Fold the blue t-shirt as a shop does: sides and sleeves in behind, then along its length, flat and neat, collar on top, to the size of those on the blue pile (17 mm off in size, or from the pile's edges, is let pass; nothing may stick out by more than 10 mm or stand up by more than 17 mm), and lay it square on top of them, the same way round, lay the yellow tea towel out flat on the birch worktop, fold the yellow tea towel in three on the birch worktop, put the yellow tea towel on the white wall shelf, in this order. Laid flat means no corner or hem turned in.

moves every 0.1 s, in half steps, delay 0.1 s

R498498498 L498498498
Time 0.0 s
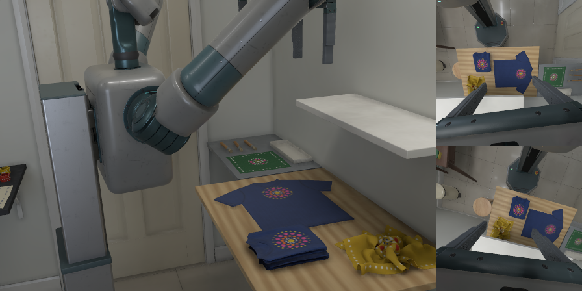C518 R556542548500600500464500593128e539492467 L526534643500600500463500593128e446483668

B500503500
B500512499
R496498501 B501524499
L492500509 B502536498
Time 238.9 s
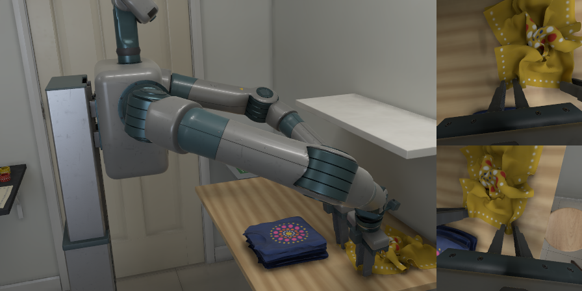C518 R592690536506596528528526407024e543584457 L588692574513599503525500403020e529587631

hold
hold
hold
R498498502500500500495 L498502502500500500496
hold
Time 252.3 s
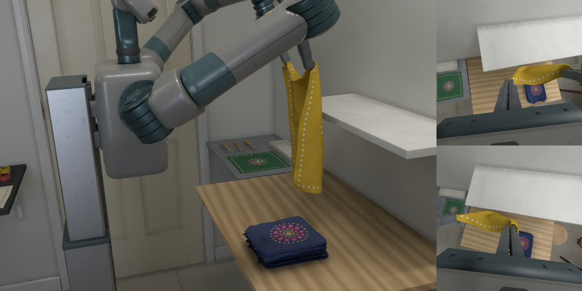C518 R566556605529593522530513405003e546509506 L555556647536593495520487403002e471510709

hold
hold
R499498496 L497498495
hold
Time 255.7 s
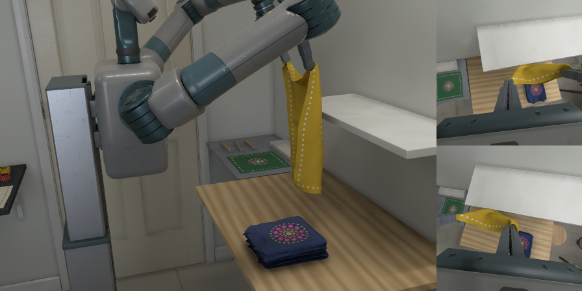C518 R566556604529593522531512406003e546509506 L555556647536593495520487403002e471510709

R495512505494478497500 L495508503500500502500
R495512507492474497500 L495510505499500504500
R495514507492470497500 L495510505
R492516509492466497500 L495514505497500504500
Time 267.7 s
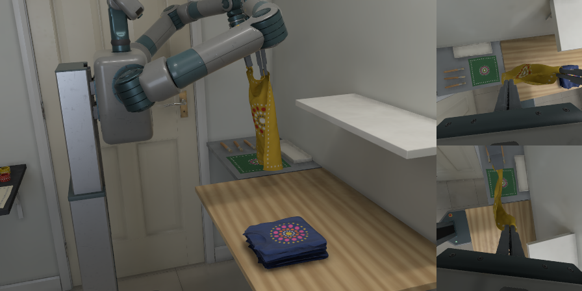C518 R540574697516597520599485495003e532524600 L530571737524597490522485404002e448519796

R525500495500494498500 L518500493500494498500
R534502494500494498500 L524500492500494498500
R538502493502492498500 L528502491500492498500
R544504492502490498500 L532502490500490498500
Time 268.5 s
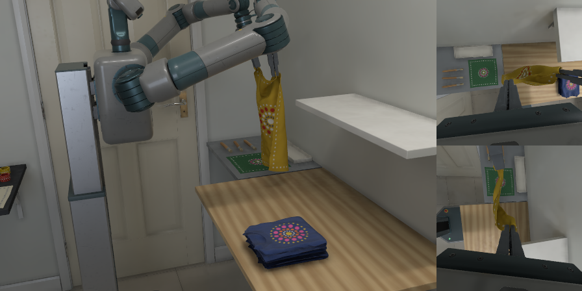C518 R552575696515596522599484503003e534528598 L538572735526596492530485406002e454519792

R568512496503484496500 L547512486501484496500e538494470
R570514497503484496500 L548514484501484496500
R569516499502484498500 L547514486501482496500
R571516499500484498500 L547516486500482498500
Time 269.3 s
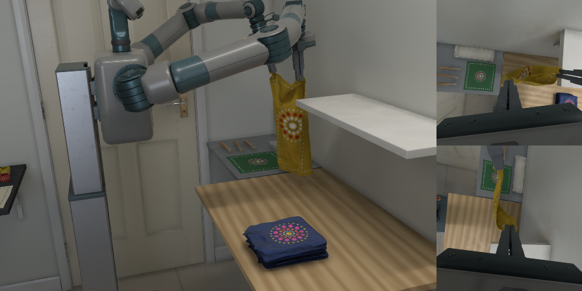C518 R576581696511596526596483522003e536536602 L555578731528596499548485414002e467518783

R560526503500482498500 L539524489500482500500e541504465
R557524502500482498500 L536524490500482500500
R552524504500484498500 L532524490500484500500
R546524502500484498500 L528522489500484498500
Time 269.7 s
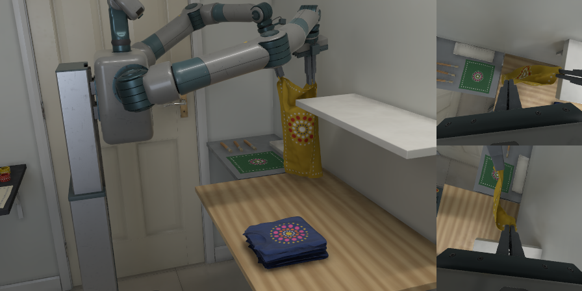C518 R587585697508596527593483533003e537540608 L562582730528596502557485419002e473518778

R540520503500486498500 L524520490500486498500
R534518504500488498500 L520518491500488498500
R528516503500492498500 L516516493500490500500
R520514502500494498500 L513512494500492500500
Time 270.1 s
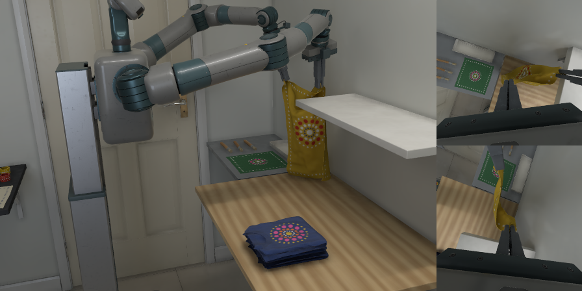C518 R595589698506596528590482541003e536543615 L567586728528596504564485424002e477520774

R513508498500496498500
L503502496
hold
R496496497
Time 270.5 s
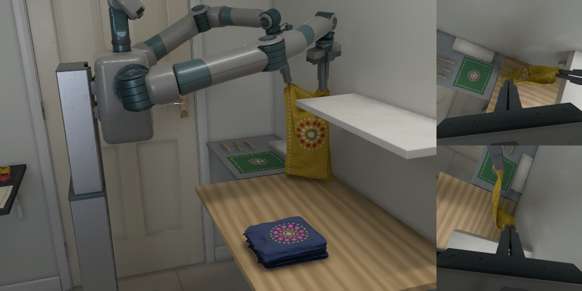C518 R598591698506596528588482544003e536544619 L569588728528596505566485427002e479521772

hold
hold
hold
hold
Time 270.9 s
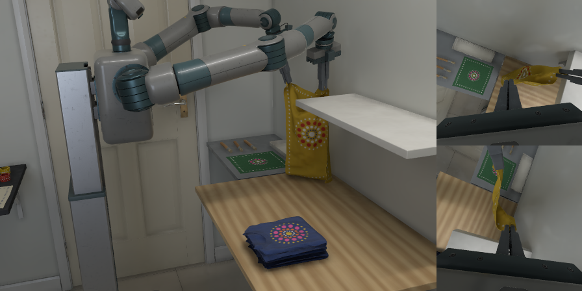C518 R598591698506596528588482544003e536544619 L569588728528596505566485427002e479521772

R496498499
hold
hold
L498498500
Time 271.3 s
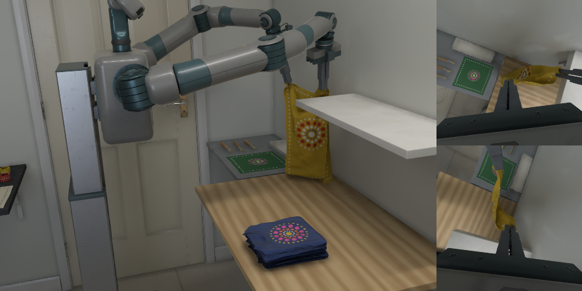C518 R598591698506596528588482544003e535544619 L569588728528596505566485427002e479521772

hold
hold
hold
hold
hold
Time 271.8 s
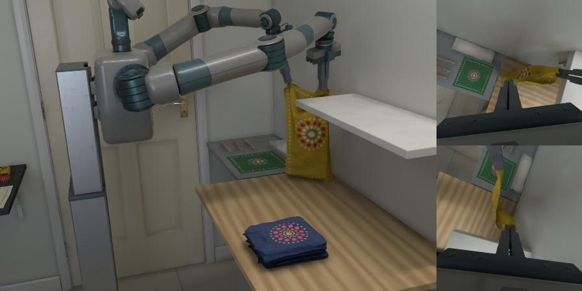C518 R598591699506596528588482544003e535544619 L569588728528596505566485427002e479521772

hold
hold
hold
R491502496 L491502496
R481508492502502498500 L483508495502500498500
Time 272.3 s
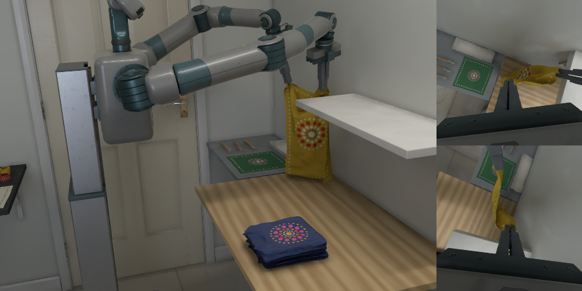C518 R598591699506596528588482544003e535544619 L569588728528596505566485427002e479521772

R474514489 L475514491502502498500
R470518488502504498500 L473518491
R466520488 L471520491502504498500
R464524487502504498500 L469522492
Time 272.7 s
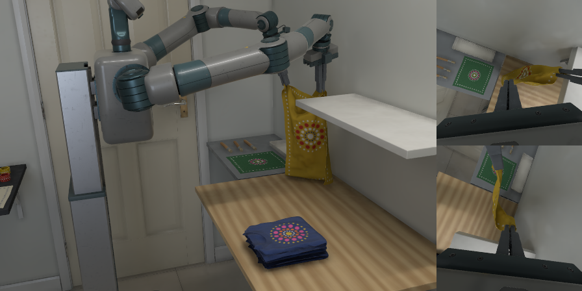C518 R595593698507596529588481542003e537545613 L566590727529596506565485426002e478521774

R459526488 L465526491502504498500
R458526484502504498500 L465526491502504498500e489506514
R454526483502506498500 L461528491502506498500e489506514
R452528483502508498500 L461528491502508498500e489506514
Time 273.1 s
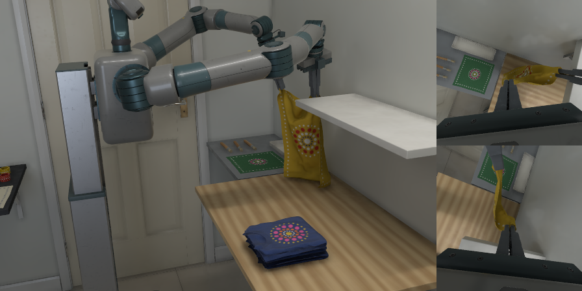C518 R589598696509595529589479540003e539548604 L561595726530595506564485424002e476522777

R448530482502510498500 L459530490502510498500
R446532482502510498500 L459532490500512498500
R444534482502512498500 L458534494500512498500
R443534479502512498500 L458534494500514498500
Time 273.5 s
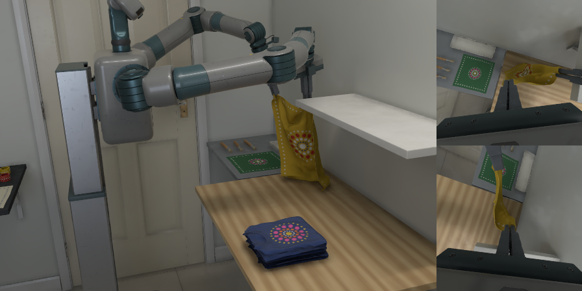C518 R581603693512595530591477535003e540550595 L554600725532595506559485421002e473523780

R441534479502514498500 L459534492502514498500
R439534478502514498500 L459534492502514498500
R439536478502514498500e500512467 L459536492503514496500
R439536478502514498500e499510471 L459536492503516496500
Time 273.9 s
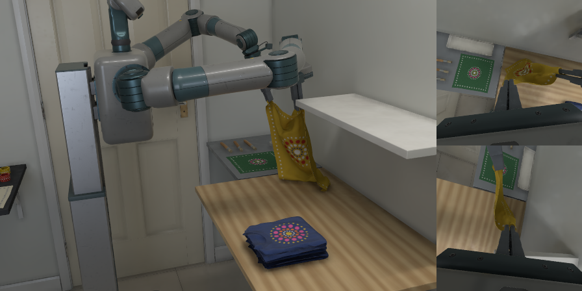C518 R572609690516594530593475527003e540553588 L548606724533594504553485416002e470526784

R441536479502514498500 L459536490502516498500
R441536479502514498500 L459536488500514498500
R444536482502514500500 L461536489500514498500e494516513
R447536480500514500500 L463538489500514500500
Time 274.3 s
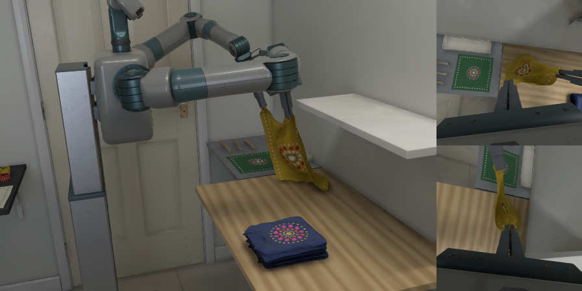C518 R562615687520593530594473519003e539554582 L541613723535594502545485412002e468529787

R448536482500512500500 L465536490500514500500
R448536482500512500500 L467534490500512500500
R452534483500512502500 L467534490500512500500
R454532483500512502500 L469532492500512500500
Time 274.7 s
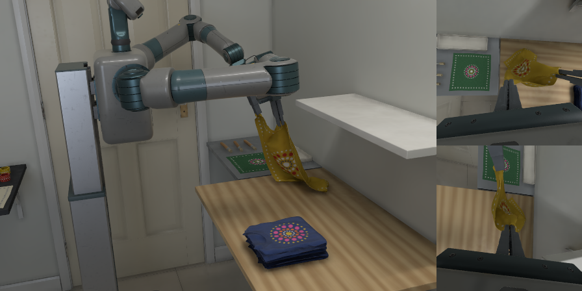C518 R553622684523593528596473512003e539557580 L536619722536593500538485409002e467531790

R458530484500510502500 L471532493500512500500
R460530484500510500500 L473528491500510500500
R464526487500508500500 L475526491500510500500
R466524488500508500500 L477524492500508500500
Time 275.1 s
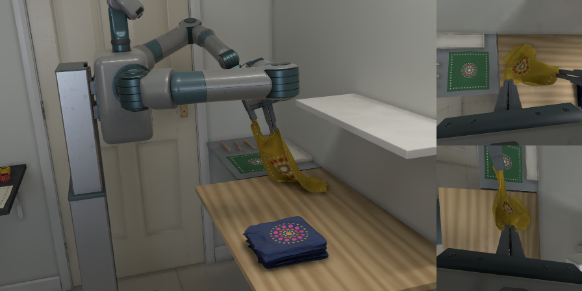C518 R546627682524593527596474505003e539560580 L531625721536593497532485406002e466535792

R469522490500508500500 L479522492500508500500
R473520491 L483518495500506500500
R481512492500504500500 L489512496
hold
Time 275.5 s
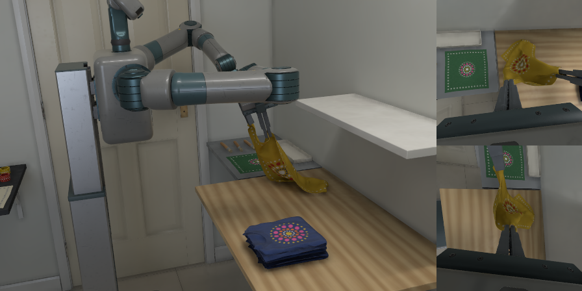C518 R541631681525593526596474501003e540563580 L528629720536593496528485405002e466538793

hold
hold
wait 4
R489508496500504502500 L489508496500502500500
R479516492500506502500 L481516492
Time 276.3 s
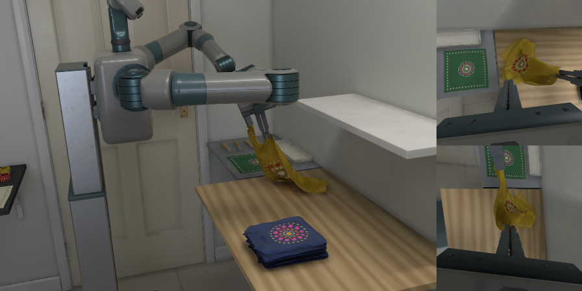C518 R540632680525593525597474500003e540563580 L527630719535593495527485405002e466538793

R470526488501510504500e500516502 L473526491500504502500
R466530488501510504500 L470530488499504504500
R462534485501512506500 L466536488
R458536484501514506500 L464538485499504504500
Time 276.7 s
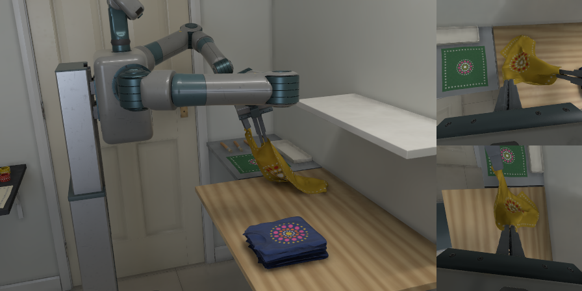C518 R536636679525594525597476496003e540565580 L524633718534594495525485404002e466540794

R454538483501514506500 L462542485499504504500
R450540483502516509500 L458542484499504506500e511524498
R451542481502516509500 L456544484499504506500e511526498
R451542481501518508500 L456544484497504506500e509528498
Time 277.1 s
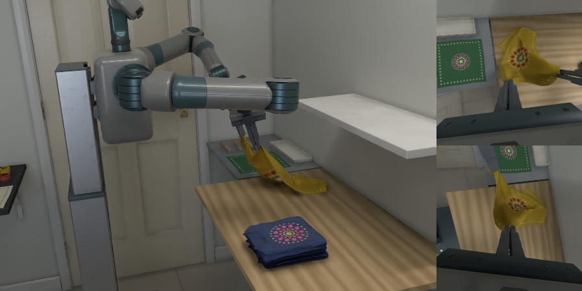C518 R529642676523594523597479488003e539571580 L518641716532595494524485404002e467545794

R451542481501518508500 L454546483497506506500
R448542482501518508500 L454546483497506506500
R449542480502520511500 L452544483499504506500
R449542480502522511500 L454544483499504504500
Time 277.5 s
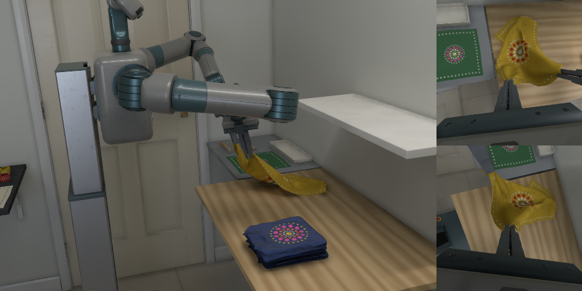C518 R521650674521595522596484478003e539578581 L511648714528595491522485404002e468550794

R451540481502524509500e494542499 L454542483499502504500
R453538481502524509500 L456542484499502504500
R453536481502524509500 L456540484499502504500
R454534483502524509500 L458538484499502504500
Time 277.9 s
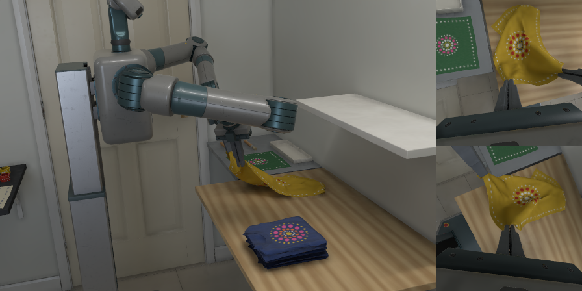C518 R513657671518596521593490465003e538585581 L503656711526596490521485403002e470556793

R456534484502524509500 L458536484499502504500
R458532484503522507500 L460532484499502504500
R460530484503522507500 L464530485
R462526485503522507500 L466528486499502504500
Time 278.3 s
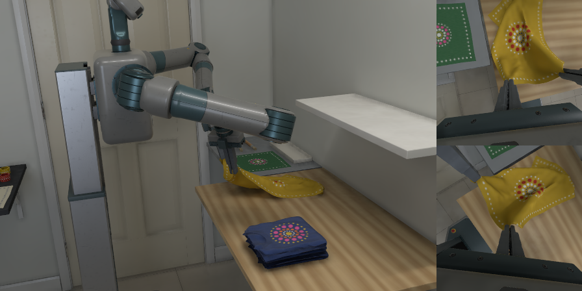C518 R506663668516597520588495452003e536593581 L497662709524597490520485403002e471563793

R468524488503520507500 L468526488
R470522488503518507500 L470524488
R472520489503516507500 L474520489500502502500
R476516489501516506500e491524494 L476518489
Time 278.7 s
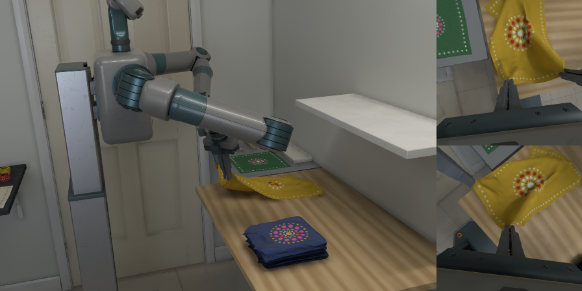C518 R500667666515597519582499442003e533600580 L491667707522597489520485403002e472568792

R477514490501514504500e492518497 L479514492500502502500
R481512492501512504500e494514497 L481512492
R487508495502508502500 L487508495
R492502497
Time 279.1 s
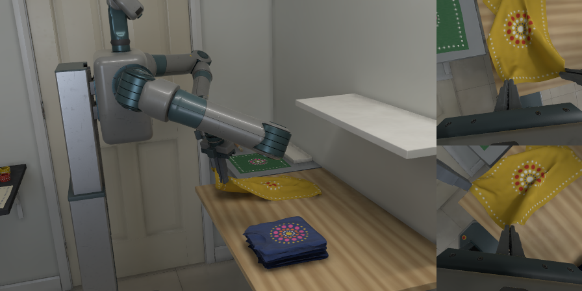C518 R497670665513597519576502435003e532604580 L488670706521597489519485403002e473572791

hold
hold
hold
hold
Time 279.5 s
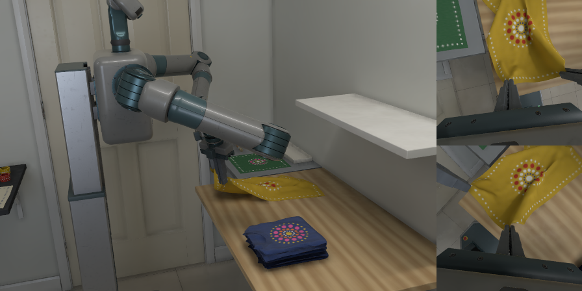C518 R496671664513597519575503434003e532605580 L487671706521597489519485403002e473572791

hold
R494504497500504502500 L494504497500500502500
R493508495500508502500 L491508494
R489514494499512504500 L487514494499500504500
R487518492501514506500 L483518491
R483522491501516506500 L481522490499498504500
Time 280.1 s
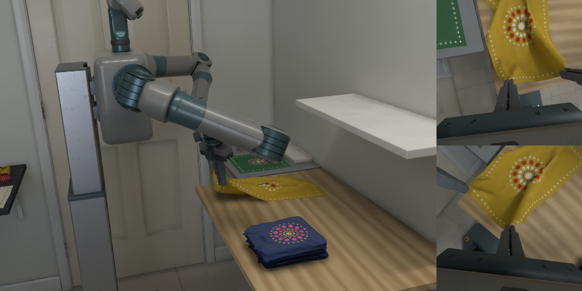C518 R495672664512598518572504431003e531606579 L486672705519597489519485403002e473574791

R481524490501518508500 L479526490501498504500
R481526490501522508500 L481528490501498506500
R483528491501524508500 L479532490
R484532489500524510500 L481534490499500506500
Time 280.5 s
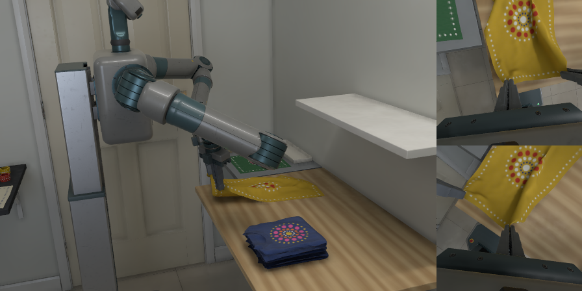C518 R492677662510598518564507423003e528611578 L483677704516598489521486403002e474578789

R484532489500524510500 L481534490501498506500
R483532491500524510500 L483534491501498506500
R483530491500524510500e484522489 L485534493503498507500
R485530493499522508500e487520492 L485532493501498506500
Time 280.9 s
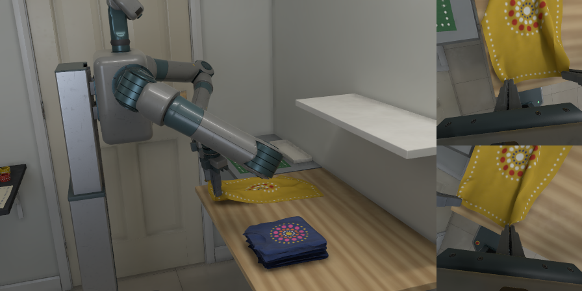C518 R490682661506598516551511415003e525617575 L480683702513599489522487403002e475583787

R487528494499520508500e486520489 L487530495501498506500
R489526494499518508500 L489528496501498504500
R491522494501518508500 L491526496503498505500
R492520497501514506500 L493520495
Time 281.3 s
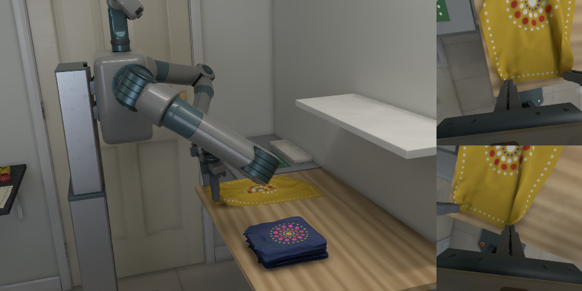C518 R488687660503599515541512409003e522621574 L478688702510599490524488404002e476587786

R494516497501512504500 L496516497501500504500
L496510497
hold
R498500500500502500500
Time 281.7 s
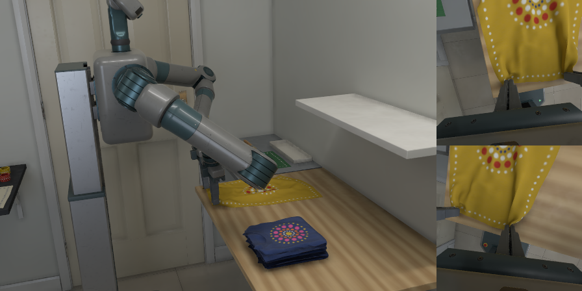C518 R487690660502599515534514407003e520623572 L478691701508599491524489403002e477589784

hold
L498498500
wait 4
L498500502
hold
hold
